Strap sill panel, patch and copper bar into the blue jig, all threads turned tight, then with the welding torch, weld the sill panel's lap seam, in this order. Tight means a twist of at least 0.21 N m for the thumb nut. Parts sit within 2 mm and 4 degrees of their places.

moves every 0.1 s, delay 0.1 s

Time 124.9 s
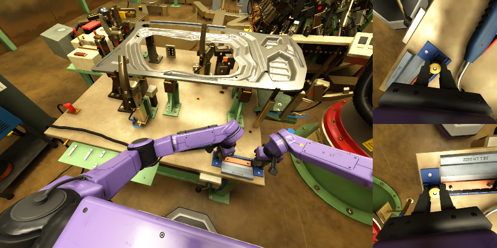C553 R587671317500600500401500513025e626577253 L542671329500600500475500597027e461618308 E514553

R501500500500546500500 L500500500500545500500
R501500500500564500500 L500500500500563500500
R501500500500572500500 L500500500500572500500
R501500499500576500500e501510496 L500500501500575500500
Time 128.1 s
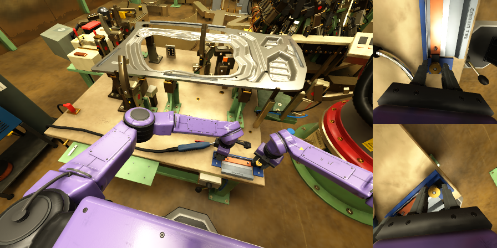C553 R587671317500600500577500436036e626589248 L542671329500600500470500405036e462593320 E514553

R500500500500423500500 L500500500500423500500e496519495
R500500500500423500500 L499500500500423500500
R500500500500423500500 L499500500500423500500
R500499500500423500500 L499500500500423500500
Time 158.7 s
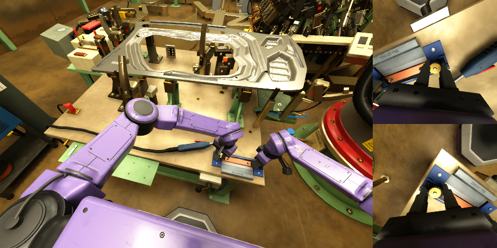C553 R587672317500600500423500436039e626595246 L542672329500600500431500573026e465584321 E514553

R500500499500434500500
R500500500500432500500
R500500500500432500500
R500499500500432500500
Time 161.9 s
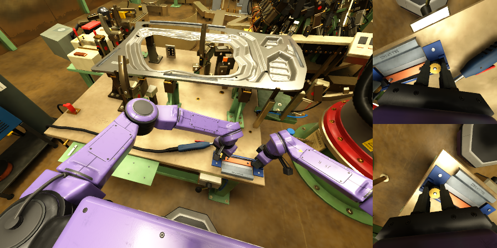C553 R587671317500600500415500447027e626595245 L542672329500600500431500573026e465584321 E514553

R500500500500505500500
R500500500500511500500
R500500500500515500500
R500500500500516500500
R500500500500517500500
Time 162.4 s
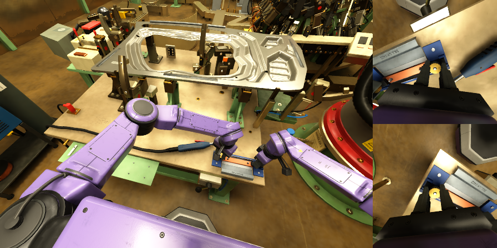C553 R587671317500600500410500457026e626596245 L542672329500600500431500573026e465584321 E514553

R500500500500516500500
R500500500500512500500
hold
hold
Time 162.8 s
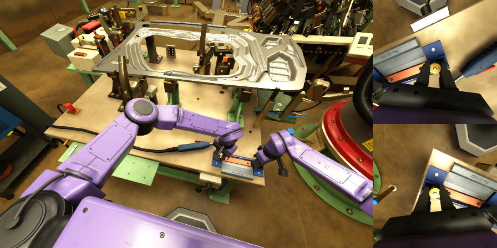C553 R587671317500600500404500471026e625596245 L542672329500600500431500573026e465584321 E514553

hold
hold
R500500500500501500512 L500500500500501500512
hold
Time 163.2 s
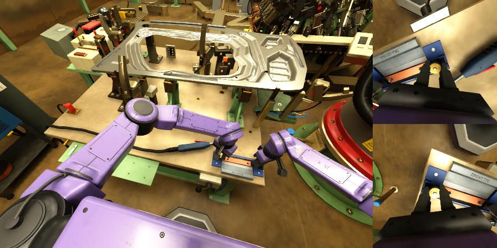C553 R587671317500600500404500472027e625596245 L542672329500600500431500573026e465584321 E514553

hold
hold
hold
hold
R500489500500485500503 L500489500500485500500
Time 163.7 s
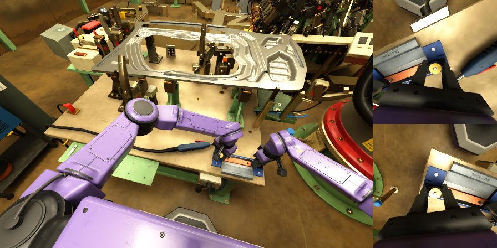C553 R587671317500600500404500473038e625596245 L542672329500600500432500573038e465584321 E514553

R500478499500468500505e504490498 L499479500500470500503
R502473498500454500500 L495473501500458500500
R502475496500446500506 L490474502500452500504
R503482495500441500500 L482479505500448500500
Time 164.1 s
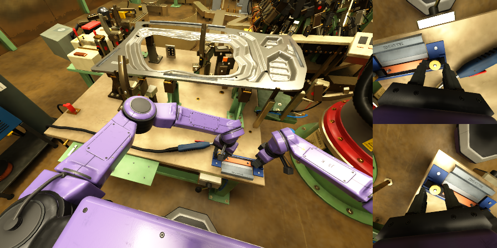C553 R587665317500600500418500443049e627592244 L541666329500600500413500550045e462581322 E514553

R502487495500436500506 L475485506500445500505
R502491496500434500500 L469489508500443500500
R502493496500433500505 L466491509500442500504e462503506
R503494495500433500500e502492497 L465492509500442500500e462504505
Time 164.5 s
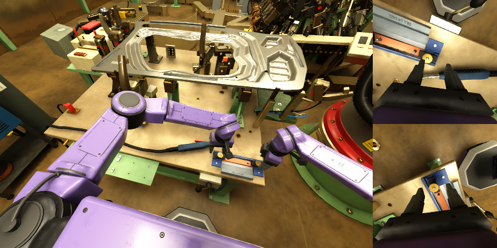C553 R588661315500600500472500404060e628588243 L534661331500600501400500492054e452580325 E514553

R504495495500432499506 L465493509500442500504
R504495494500432499500 L464494509500442500500
R504495494500432500506 L464494509499443499500
R503495494500432500500 L464496509497445493500
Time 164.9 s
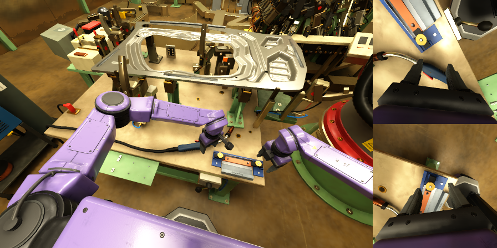C553 R589660314500600500544500410072e629585242 L523659334500600501424500435058e440582326 E514553

R503496494500432500506 L464498510495448484500
R503496494500432500500 L463501511493452475500
R503496494501433500503e502496493 L463502512493455468500
R502496495506435502500e505497481 L462502513493457464500
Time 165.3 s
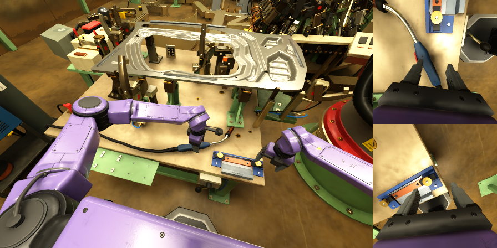C553 R590658312500600500593500463081e630582240 L512658337518598499471504404058e417588321 E514553

R502497495513438506500e507495468 L463501514494459464500
R502497495522443513500e508493451 L469500511496470474500
R500497494530447519500 L478500508498483485500
R499497494533451523500 L488500504499493493500
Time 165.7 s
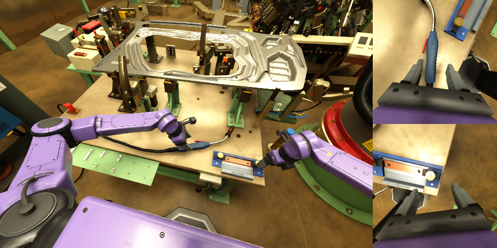C553 R591658310492599509597506523080e632582233 L502659341548588506510502401058e399594310 E514553

R499497494534454525500
R499496494533458525500 L498500501
R500495493533460524500
R501495494530465521500
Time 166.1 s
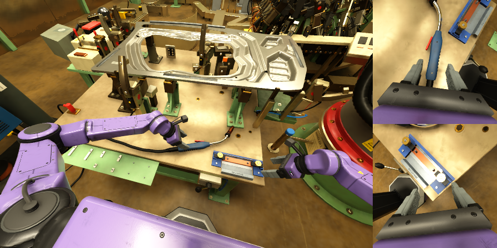C553 R589657308452583528564511576080e632579216 L499659342552585508516500401058e394594306 E514553

R501496496521476515500
R501497499
R500498500505495504500
hold
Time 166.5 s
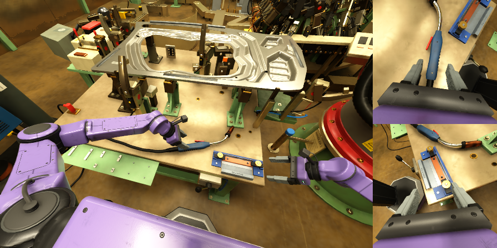C553 R589656306433568530542501591080e631580215 L499659342552585508516500401058e394594306 E514553

hold
hold
L500500500
L501503500500500502500
L504509501499500508500
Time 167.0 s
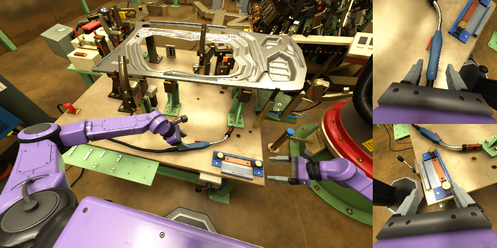C553 R589656306432567530541500591080e632580215 L499659342552585508516500401058e394594306 E514553

L508516502498500515500
L511521502497500520500e538505526
L512523502496500522500
L511524502496500522500
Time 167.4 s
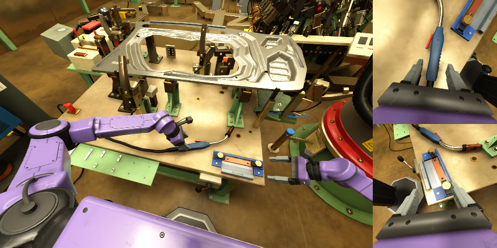C553 R589656306432567530541501591080e632580215 L501664342539592506516500401058e404595313 E514553

L509524502497500520500
L507527502498500514500
L504528501
L502524500
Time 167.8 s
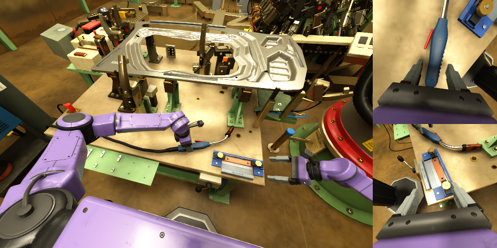C553 R589655306432567530541501591080e632580215 L504672343520598503516500401058e416596318 E514553

L501517500
hold
hold
hold
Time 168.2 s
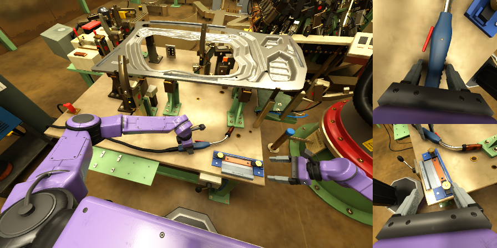C553 R590655306432567530541500591080e632580215 L504677343519598503516500401058e417598318 E514553

L500501500500500500490
hold
hold
hold
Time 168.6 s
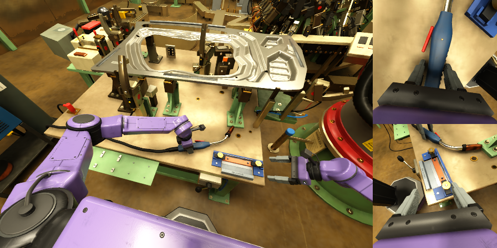C553 R589655306432567530541501591080e632580215 L504677343519598503516500401048e417598318 E514553

L500500500500500500460
L500500500500500500460
L500500500500500500490
L500500500500500500490
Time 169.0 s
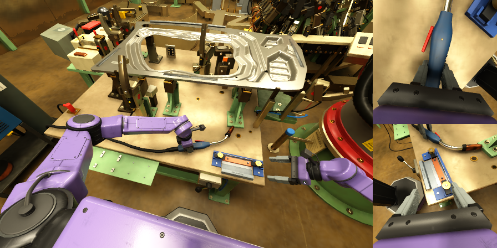C553 R589655306432567530541501591080e632580215 L504677343519598503516500401035e417598318 E514553

L500500500500500500490
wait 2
L500494497494500497500
L500488494487500495500
L500481491482499493500
L501477489480499492500
L501474487479499493500
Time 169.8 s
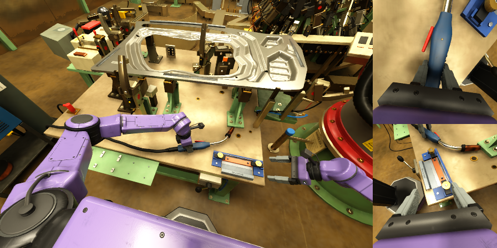C553 R589655306432567530541501591080e632580215 L504674341523597490516486402035e416598318 E514553

L502472486478500494500
L502469486478502496500
L503467485478503497500
L503467483478503498500
